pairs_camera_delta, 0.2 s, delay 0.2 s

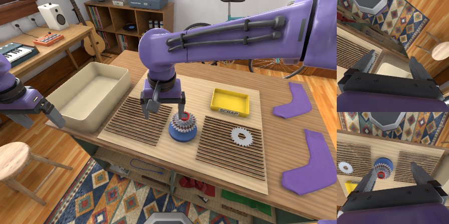R -15 6 467, 0 64 77, -100 1 0, 94. L -392 35 463, 1 64 77, -100 1 0, 94. Base. Head 0 50. Camera 1432, 0 -64 -76

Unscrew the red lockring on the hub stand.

R: position x=+10 y=-9 z=+8 rotation rx=-0.5 ry=+7.4 rz=+9.5 | L: position x=+28 y=-12 z=+11 rotation rx=-0.5 ry=+6.0 rz=+7.9 | base forward=+0 left=+0 turn_left=+0.0
